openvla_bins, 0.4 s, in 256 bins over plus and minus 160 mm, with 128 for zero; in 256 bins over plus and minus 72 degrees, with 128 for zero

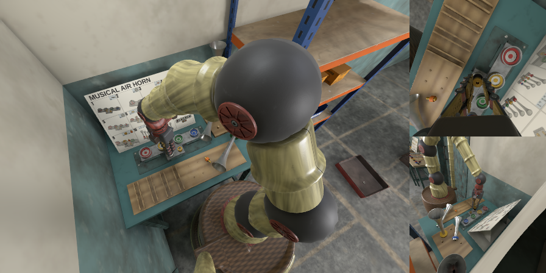R -168 55 770, 0 51 86, -84 -47 28, 23. Camera 774, 0 -51 -86

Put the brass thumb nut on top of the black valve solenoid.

128 131 133 128 128 128 33
